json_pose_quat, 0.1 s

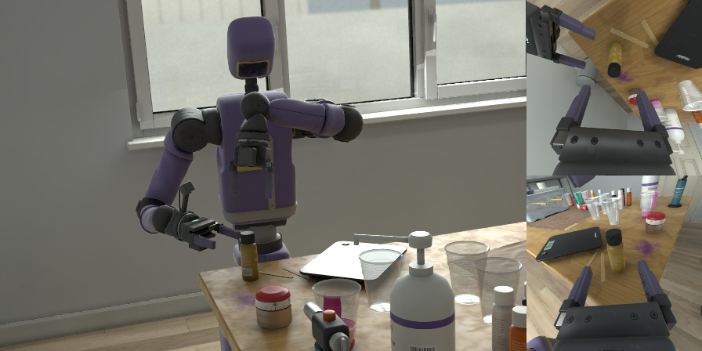R 372 -128 77, 74 66 -13, 67 -75 0, 68. L 401 -64 180, 24 -16 -96, 47 88 -3, 68. Camera 1781 -227 504, -97 13 -20, 15 99 -7
{"right": {"position": [0.372, -0.128, 0.077], "rotation": [0.235, -0.702, -0.268, -0.617], "gripper": 0.068}, "left": {"position": [0.401, -0.064, 0.180], "rotation": [0.135, 0.237, 0.961, -0.049], "gripper": 0.068}}

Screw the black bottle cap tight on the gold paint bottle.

{"right": {"position": [0.371, -0.130, 0.078], "rotation": [0.235, -0.701, -0.267, -0.618]}, "left": {"position": [0.399, -0.062, 0.182], "rotation": [0.140, 0.235, 0.960, -0.053]}}
